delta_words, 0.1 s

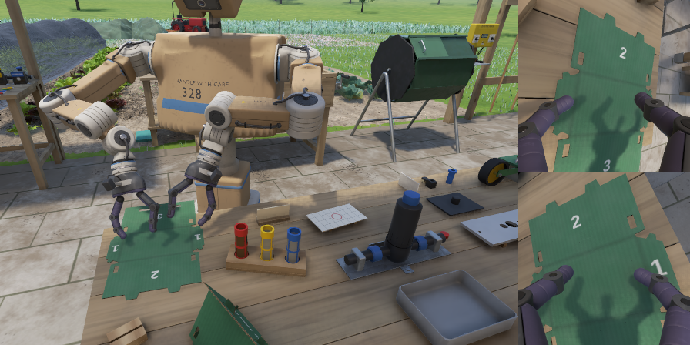R -303 499 629, 24 84 -48, -95 31 7, 69, tips 0 -43 144, 0 43 145. L -179 470 650, -33 80 -50, -75 -54 -37, 70, tips 0 44 145, 0 -43 146. Base. Camera 553, 1 46 89, 100 -1 0

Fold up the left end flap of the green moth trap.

R right 15 down 13 away 10 tipnear 5 ccw 10 tipleft 11 open 1t500500500i500500500 L right 16 down 9 tipaway 6 ccw 14 tipleft 7t500500500i500500501 B500500500
